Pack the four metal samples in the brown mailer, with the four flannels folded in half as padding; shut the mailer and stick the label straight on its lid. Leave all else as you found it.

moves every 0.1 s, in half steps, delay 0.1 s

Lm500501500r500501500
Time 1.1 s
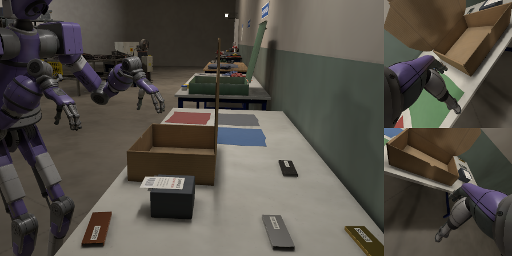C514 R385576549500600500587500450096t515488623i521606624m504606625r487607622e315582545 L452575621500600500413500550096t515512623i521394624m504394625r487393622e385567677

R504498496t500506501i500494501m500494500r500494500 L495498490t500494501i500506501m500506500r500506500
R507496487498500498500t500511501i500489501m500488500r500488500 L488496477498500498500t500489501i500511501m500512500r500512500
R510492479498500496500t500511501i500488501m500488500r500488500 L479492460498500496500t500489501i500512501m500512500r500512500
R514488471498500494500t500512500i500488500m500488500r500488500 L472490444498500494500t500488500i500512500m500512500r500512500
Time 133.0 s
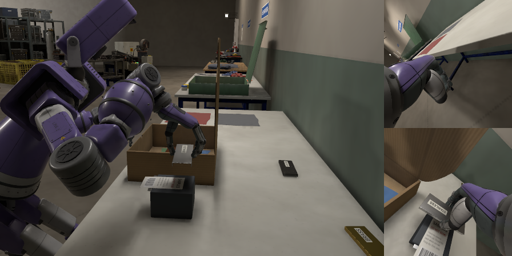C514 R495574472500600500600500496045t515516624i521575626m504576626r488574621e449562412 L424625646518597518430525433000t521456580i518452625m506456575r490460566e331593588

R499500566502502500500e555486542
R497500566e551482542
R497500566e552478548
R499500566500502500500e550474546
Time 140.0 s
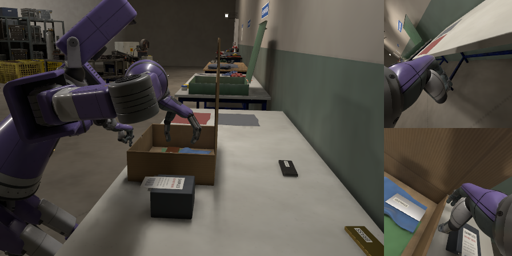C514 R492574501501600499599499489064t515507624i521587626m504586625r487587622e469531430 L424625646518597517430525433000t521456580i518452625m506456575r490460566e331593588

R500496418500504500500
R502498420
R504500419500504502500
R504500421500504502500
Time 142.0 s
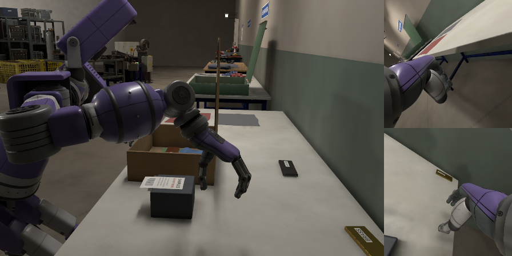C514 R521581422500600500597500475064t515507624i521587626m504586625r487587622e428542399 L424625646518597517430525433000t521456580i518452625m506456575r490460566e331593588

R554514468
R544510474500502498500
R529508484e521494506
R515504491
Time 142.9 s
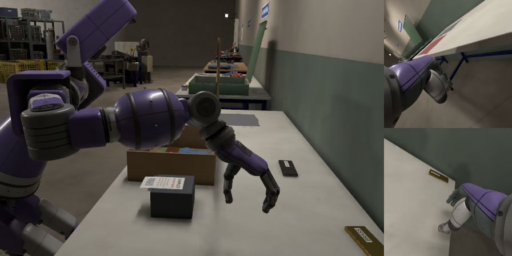C514 R531583416501600500596499473064t515507624i521587626m504586625r487587622e435542401 L424625646518597517430525433000t521456580i518452625m506456575r490460566e331592588

B503492507
B505486512
B507480516
B509475519
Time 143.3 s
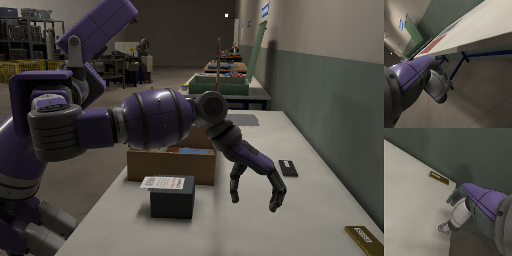C514 R537583416501600500597499477064t515507624i521587626m504586625r487587622e441542398 L423625642518597518433525431000t521456580i518452625m506456575r490460566e332592581

B510472523
B511469525
B512467527
B513466528
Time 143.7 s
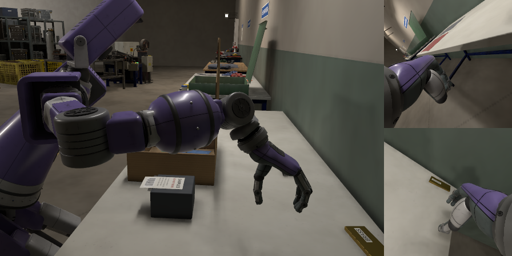C514 R551583416501600500599499484064t515507624i521587626m504586625r487587622e457542391 L420625633516597519438525426000t521456580i518452625m506456575r490460566e334592565

B513465529
B513466528
B512468527
B511470525
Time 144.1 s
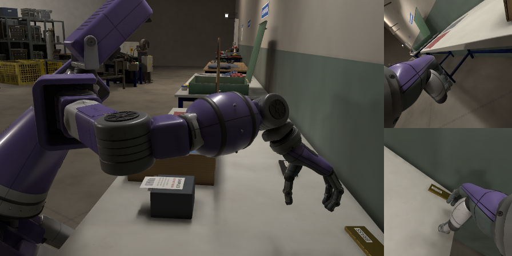C514 R566584417501600500600499491064t515507624i521587626m504586625r487587622e472542386 L419625624515597521444525421000t521456580i518452625m506456575r490460566e338592552

B510473522
B508478518
B506484513
B504489509
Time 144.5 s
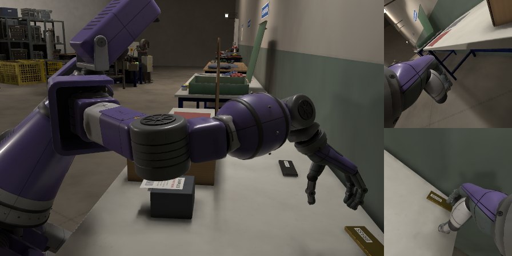C514 R579584419500600500600500498064t515507624i521587626m504586625r487587622e489542381 L418625616513597521449525418000t521456580i518452625m506456575r490460566e342592536

hold
hold
hold
hold
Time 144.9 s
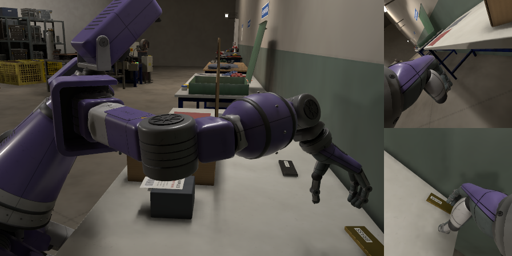C514 R579583420501600500600499499064t515507624i521587626m504586625r487587622e490542381 L417626615513597521450525417000t521456580i518452625m506456575r490460566e343592535

hold
hold
hold
R516508501
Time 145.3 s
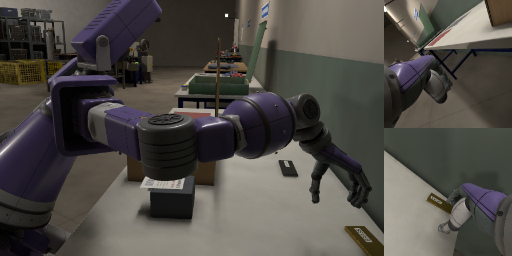C514 R580583420501600500600499499064t515507624i521587626m504586625r487587622e490542381 L418625615513597521450525417000t521456580i518452625m506456575r490460566e343592535

R534520499500498500500
R550530500
R560536499500496500500
R566538501500496500500
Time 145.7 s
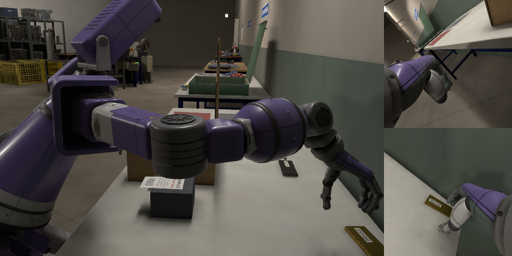C514 R588588419500600500600500500064t515507624i521587626m504586625r487587622e495543384 L418625615513597521450525417000t521456580i518452625m506456575r490460566e343592535

R562536499500498500500
R550530500500498500500
R532520500
R516508499
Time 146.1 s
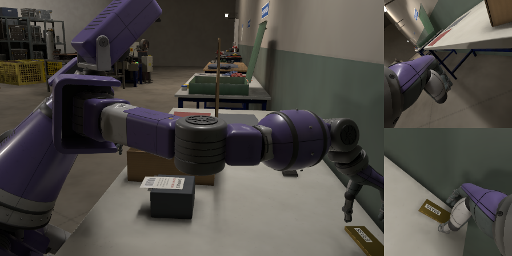C514 R600595419499600500600501502064t515507624i521587626m504586625r487587622e504545394 L418625615513597521450525417000t521456580i518452625m506456575r490460566e343592535

hold
hold
R502508502
R506516502
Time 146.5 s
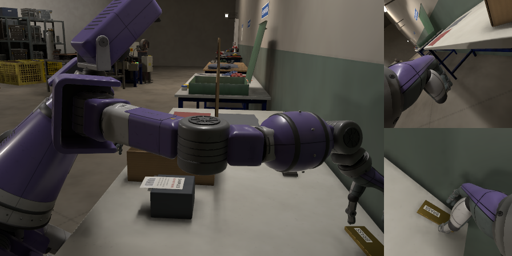C514 R601596419500600500600500502064t515507624i521587626m504586625r487587622e505546396 L418625615513597521450525417000t521456580i518452625m506456575r490460566e343592535

R508524501500500498500
R508528499
R506530502500500498500
R506532502
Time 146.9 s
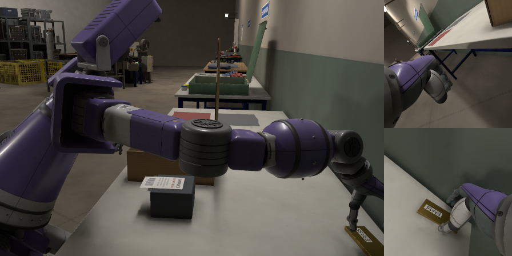C514 R603602419501600500600499502064t515507624i521587626m504586625r487587622e506548398 L418625615513597521450525417000t521456580i518452625m506456575r490460566e343592535

R504532500498500498500
R502530500
R502524500
R500516500
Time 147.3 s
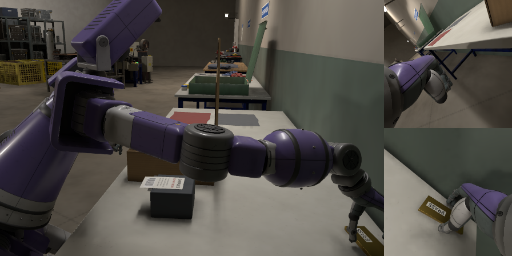C514 R603608420501600499600499502064t515507624i521587626m504586625r487587622e507550399 L418625615513597521450525417000t521456580i518452625m506456575r490460566e343592535

R500508500
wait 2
Rt500502500i500498500m500497500r500497500
Rt500504500i500496500m500495500r500495500
Rt500504500i500496500m500495500r500495500
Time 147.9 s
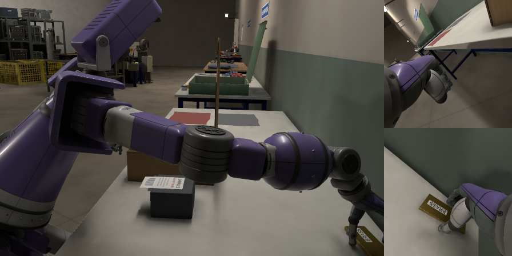C514 R604610419502600499600499502063t515508624i521586626m504585625r487585622e507551399 L418625615513597521450525417000t521456580i518452625m506456575r490460566e343592535

Rt500504500i500495500m500495500r500495500
Rt500504500i500495500m500495500r500495500
Rt500504500i500495500m500495500r500495500
Rt500504500i500495500m500495500r500495500
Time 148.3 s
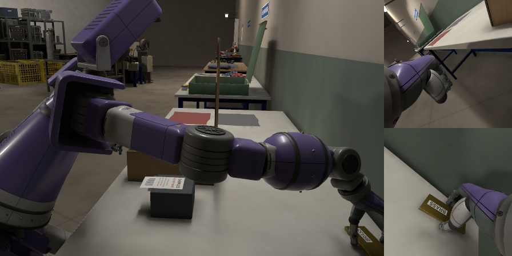C514 R604610419502600499600498502051t515513624i521580626m504579625r487579622e507551399 L418625615513597521450525417000t521456580i518452625m506456575r490460566e343592535

Rt500504500i500495500m500495500r500495500
Rt500499500i500495500m500501500r500495500
Rt500504500i500498500m500499500
Rt501513498i500495499m500497499r500499500
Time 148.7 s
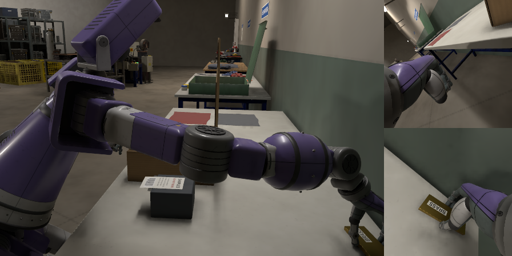C514 R604610419502600499600498502048t515513625i521576626m504576626r487574622e507551399 L418625615513597521450525417000t521456580i518452625m506456575r490460566e343592535

Rt501522496i500492498m500494498r500498500
Rt501522496i500490498
Rt501522496i500488498m500493499r501497499
Ri500487498m500492499r501496499
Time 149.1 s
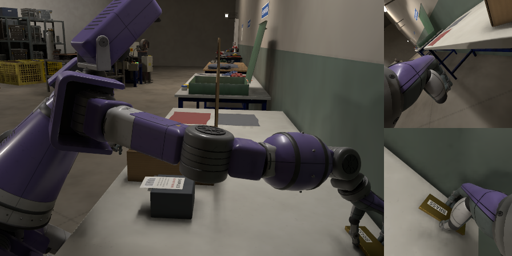C514 R604610419502600499600498502045t516516624i521576625m504576625r487574622e507551399 L418625615513597521450525417000t521456580i518452625m506456575r490460566e343592535

Rt500521496
Rr500497499
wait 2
R496486500e498486494
R494468500502498502500
R492450501
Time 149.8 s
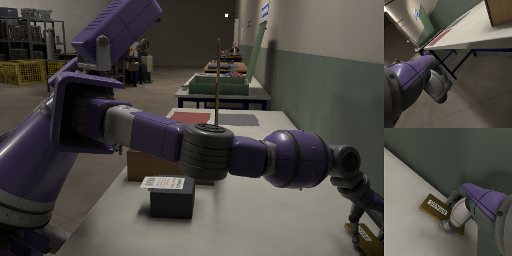C514 R603606419501600500600499503045t515516624i521575626m504576626r488572621e507549398 L418625615513597521450525417000t521456580i518452625m506456575r490460566e343593535

R488440503
R478440506500498502500
R469448508500496502500
R459456513500494502500r500500501
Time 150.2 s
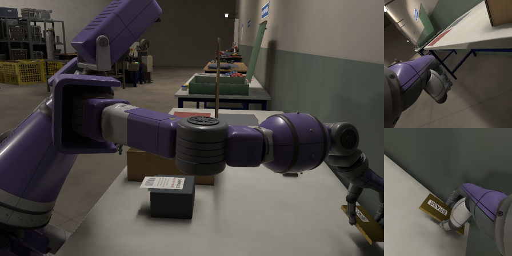C514 R599595421500600500600500504045t515516624i521575626m504576626r488572621e504546395 L418625615513597521450525417000t521456580i518452625m506456575r490460566e343592535

R451462516500494502500
R447468518502492500500
R445472520502492500500
R443474520500492502500m501492497r500499500
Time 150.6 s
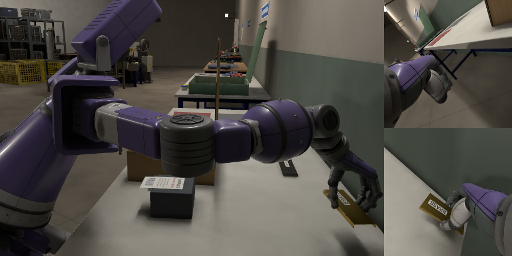C514 R588588424501600501600499509045t515516624i521575626m504576626r488572622e498543388 L418625615513597521450525417000t521456580i518452625m506456575r490460566e343592535

R443476520500492502500
R443478520500492502500
R443478520500494502500
R443478520500494502500
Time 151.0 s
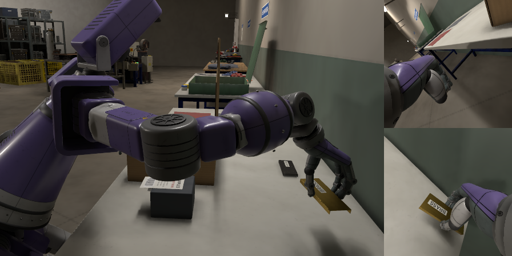C514 R576582428500600500599500515045t515516624i522575626m504575625r488572622e491542382 L418625615513597521450525417000t521456580i518452625m506456575r490460566e343592535

R441478521500492500500
R443478520502492500500
R443480520502492502500
R447482520500492502500
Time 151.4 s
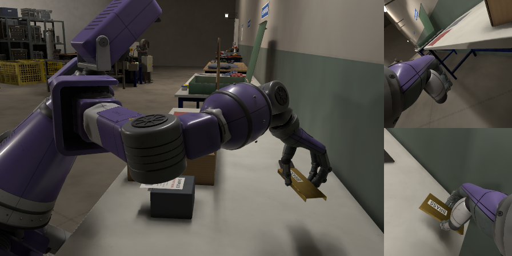C514 R562577434501600501598499521045t515516624i522575626m504575625r488572622e484541376 L418625615513597521450525417000t521456580i518452625m506456575r490460566e343592535

R453482518500494502500
R463486513500496502500
R475490508500496502500t502522496r500498500
R488494505
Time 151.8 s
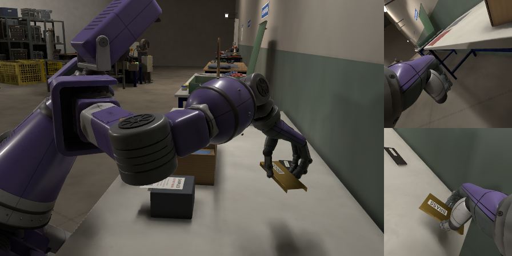C514 R554574436500600500597500524045t515516624i522575626m504575625r488572622e481541375 L418625615513597521450525417000t521456580i518452625m506456575r490460566e343592535

hold
hold
hold
B499503498
B497507495
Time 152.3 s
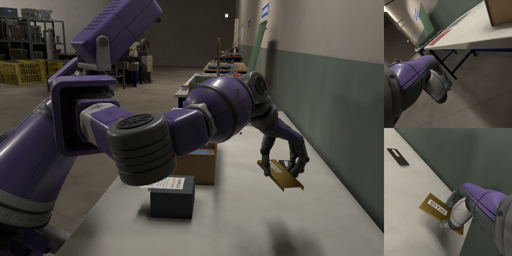C514 R553574437500600501597500525045t515516624i522575626m504575625r488571622e481541375 L418625615513597521450525417000t521456580i518452625m506456575r490460566e343592535

B494512491
B491517488
B489521485
R498498502 B488524482
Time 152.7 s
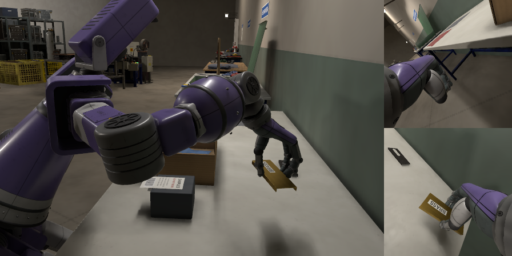C514 R548574436499600501597500522045t515516624i522575626m504575625r488571622e474541376 L417625618513597521448525419000t521456580i518452625m506456575r490460566e340593540

B487528479
B485532477
B484534476
B483536474
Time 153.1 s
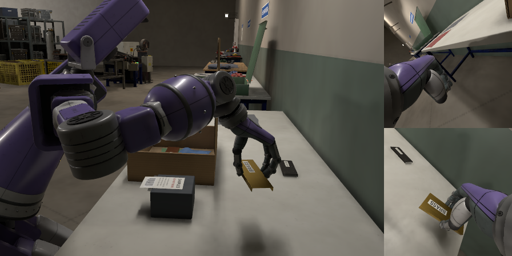C514 R533574437500600501599500516045t515516624i522575626m504575625r488571622e452541383 L415625627515597520442525422000t521456580i518452625m506456575r490460566e332593557

B483536474
B483536473
B482537473
B482536474
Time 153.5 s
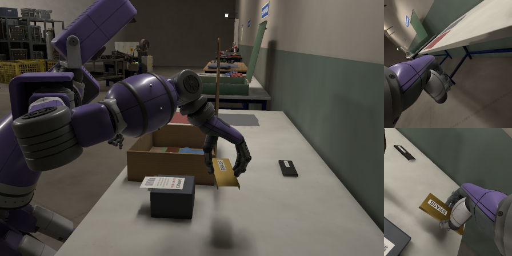C514 R516574438500600501600500507045t515516624i522575626m504575625r488571622e431541391 L414625637517597519436525428000t521456580i518452625m506456575r490460566e325593574

B483535475
B485533476
B486530478
B487527480
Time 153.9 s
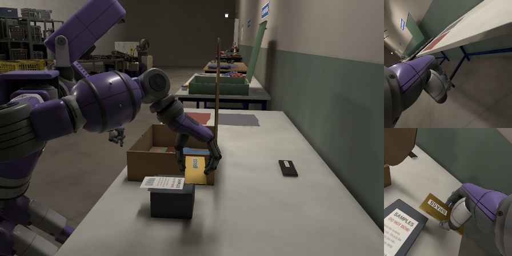C514 R501574440500600501600500501045t515516624i522575626m504575625r488571622e416541397 L413625646518597518431525432000t521456580i518452625m506456575r490460566e321593587

B489523483
B491519486
B493514489
B495510492
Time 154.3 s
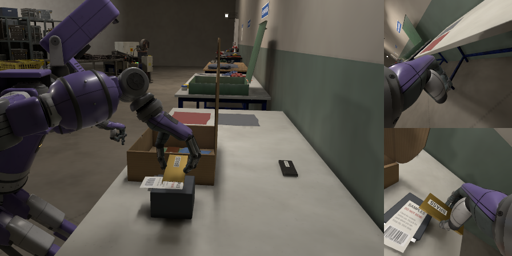C514 R490574443500600501600500495045t515516624i522575626m504575625r488571622e401541405 L413625654519597516427525436000t521456580i518452625m506456575r490460566e318592600

R500500498 B497505496
hold
hold
hold
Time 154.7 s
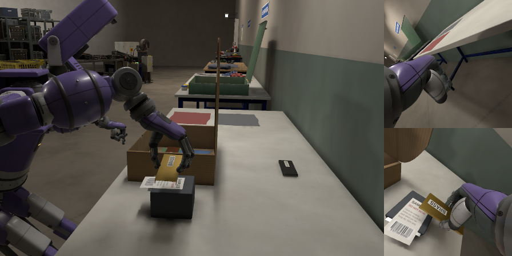C514 R487574443500600501600500494045t515516624i522575626m504575625r488571622e400541406 L413625655519597516427525437000t521456580i518452625m506456575r490460566e318592602

hold
R498498504
R497498514
R494500531
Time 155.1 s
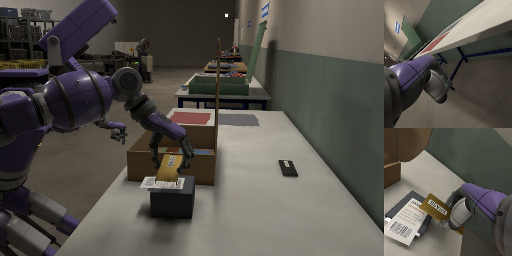C514 R487574444500600501600500494045t515516624i522575626m504575625r488571622e400541406 L414625654519597516427525437000t521456580i518452625m506456575r490460566e318592602

R492500547
R489498559500502500500
R487498565
R489498563i499487498m500493499r500497499
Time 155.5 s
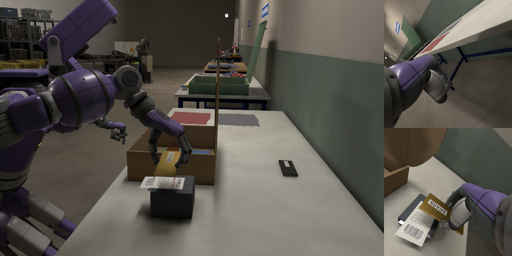C514 R485574455500600501600500493045t515516624i522575626m504575625r488571622e406541408 L413625655519597516427525437000t521456580i518452625m506456575r490460566e318593602

R489498563
R487500563500502500500
R487500563
R489498563
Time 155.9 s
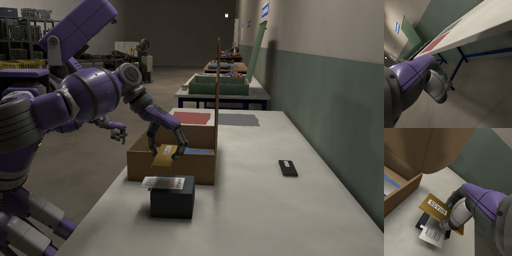C514 R482574469500600501600500492045t516515624i521575626m504575626r487571622e415541411 L413625655519597516427525437000t521456580i518452625m506456575r490460566e318593602

R489498565e554492528
R487498563e552492530
R487498563500502500500e555490534
R489500563
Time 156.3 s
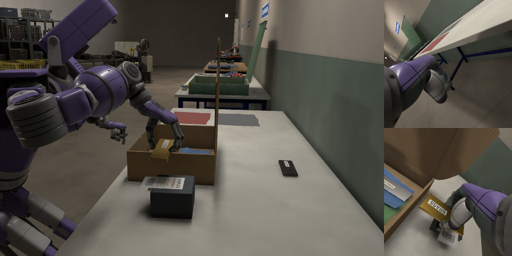C514 R480574483500600500600500492045t516515624i521575626m504575626r487571622e427540417 L414625655519597516427525437000t521456580i518452625m506456575r490460566e318593602

R489500565
R489502565
R489502565
R489502563500502500500
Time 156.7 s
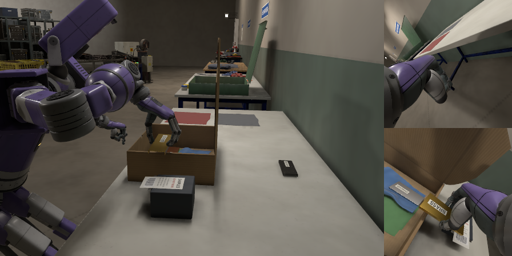C514 R478574495500600500600500491045t516515624i521575626m504575626r487571622e436539424 L414625655519597516427525437000t521456580i518452625m506456575r490460566e318592602

R491504565
R493506563e547494561
R493508565t500522496r500498500e543486563
R495508565e537476559
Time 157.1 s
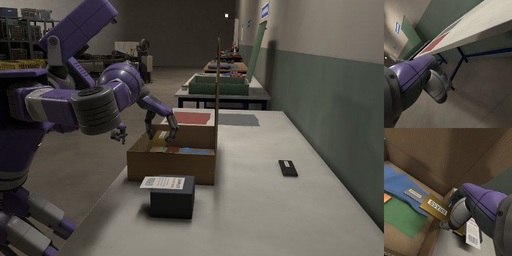C514 R476575509500600500599500490045t516515624i521575626m504575626r487571622e447538437 L414625655519597516427525437000t521456580i518452625m506456575r490460566e318593602

R497510564e531468562
R497514562e529468560
R497524558e524488556
R496532552e523506558
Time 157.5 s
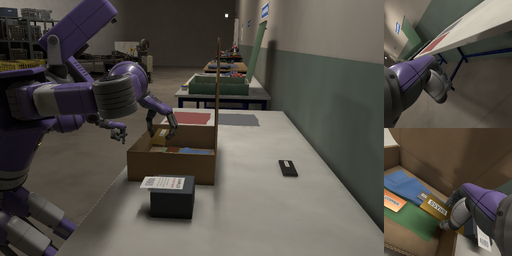C514 R475577523500600500599500490045t516515624i521575626m504575626r487571622e455532450 L414625655519597516427525437000t521456580i518452625m506456575r490460566e318592602

R497542540e517518543
R498556526
R499560512
R500562504
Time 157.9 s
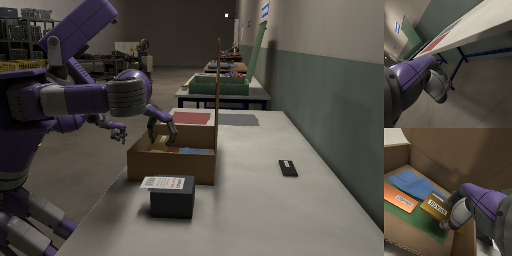C514 R474589533500600500599500490045t515515624i521575626m504575626r487571622e459538460 L414625655519597516427525437000t521456580i518452625m506456575r490460566e318593602

R500558500
R500552498e500524500
R500540500
R500528500
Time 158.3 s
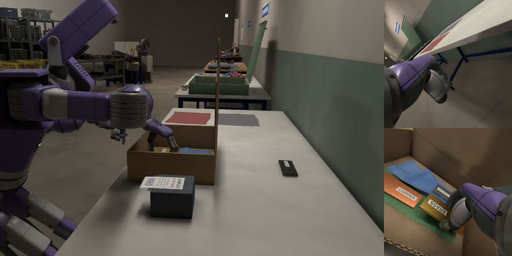C514 R474601533500600500599500490045t515515624i521575626m504575626r487571622e459544461 L414625655519597516427525437000t521456580i518452625m506456575r490460566e318592602

R498514500t499522496r501497499
Rt501523496m500492498r500496499
hold
hold
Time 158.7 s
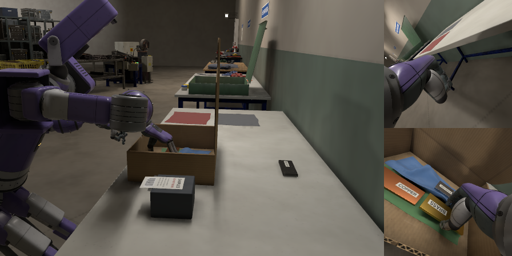C514 R474604533500600500599500490045t515515624i521575626m504575626r488571622e459546461 L414625655519597516427525437000t521456580i518452625m506456575r490460566e318592602

R500500498
R502504498
R500508500
R500508500498500500500
